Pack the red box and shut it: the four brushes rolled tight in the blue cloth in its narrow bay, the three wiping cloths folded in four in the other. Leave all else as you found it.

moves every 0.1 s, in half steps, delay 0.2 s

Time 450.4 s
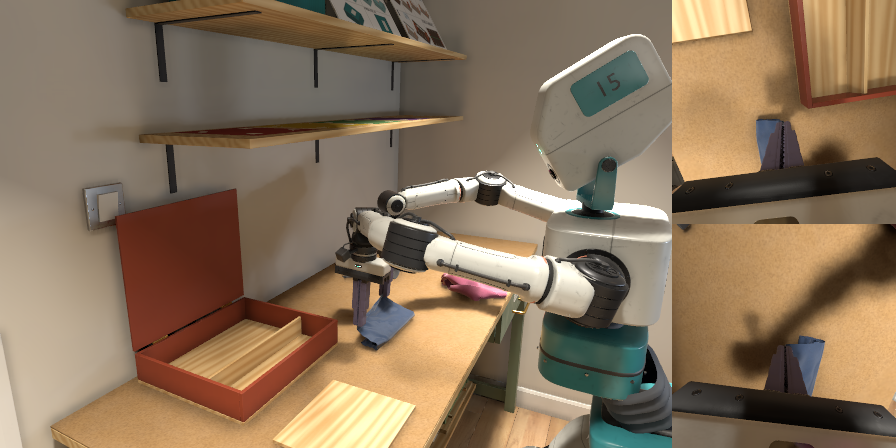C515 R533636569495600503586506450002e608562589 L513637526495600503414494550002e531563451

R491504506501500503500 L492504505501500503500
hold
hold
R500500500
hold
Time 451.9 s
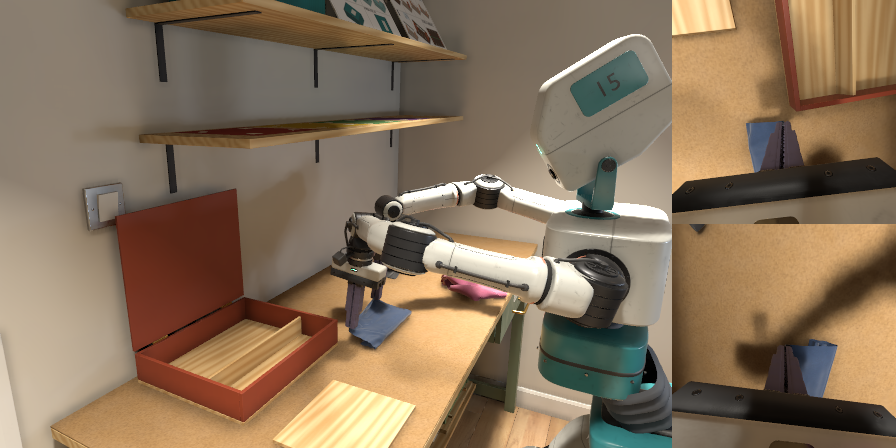C515 R527639573489599506586513450002e607565588 L508640529489599506414487550002e531564452

R489508507504502505500 L490506505504500505500
R491506504 L492506505
R493504503501500503500 L495506504501500503500
R496502502
R499500502
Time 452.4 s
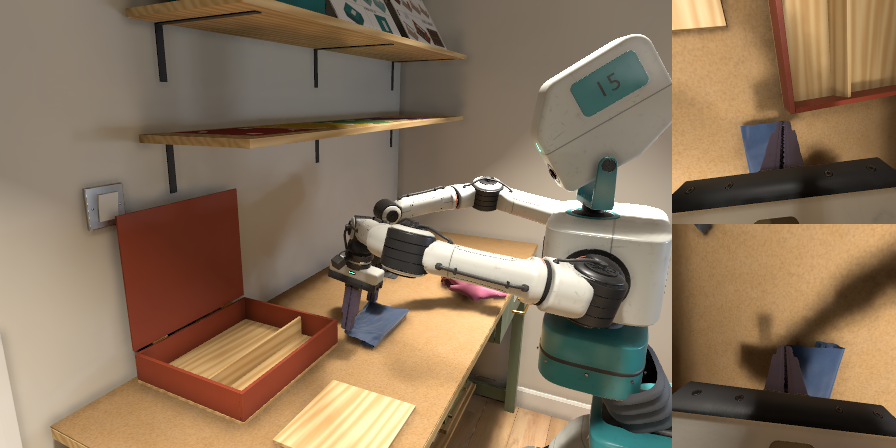C515 R524641574486599509585516450002e606566587 L506642531486599509415483549002e531565452

hold
hold
hold
hold
hold
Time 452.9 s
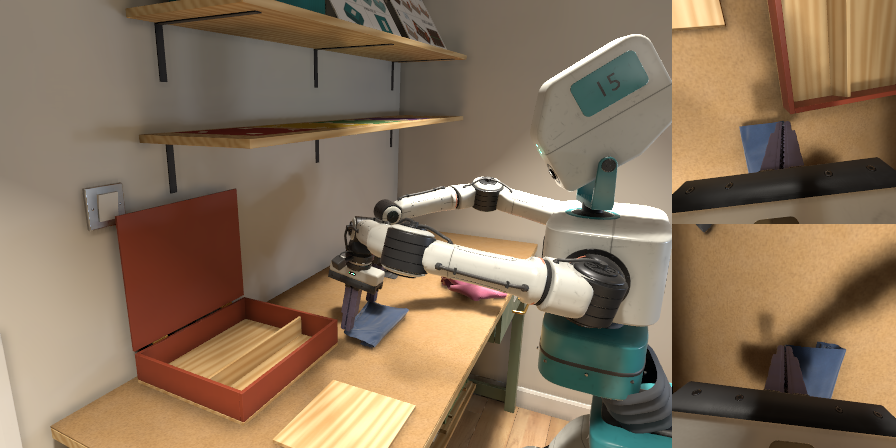C515 R524642574485599509585517450002e606566588 L505642531485598509415482549002e531565452

hold
hold
R500504500e499494497 L500504500
R500508500 L500508500
R500512500 L500512500e501498503
R500516500 L501514498
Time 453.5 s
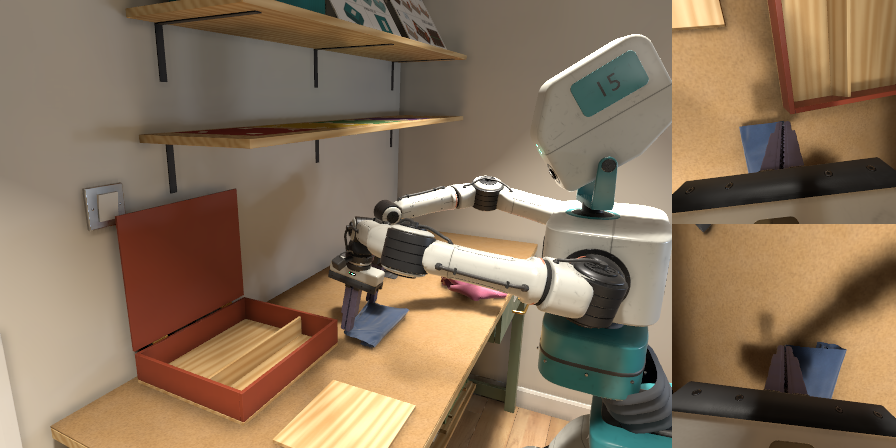C515 R524642574485598509585517450002e606566587 L505642531485598509415482549002e531565452

R500518500 L501516498
R500518500 L501518498
R502514501 L500514500
R502510501 L500508500
hold
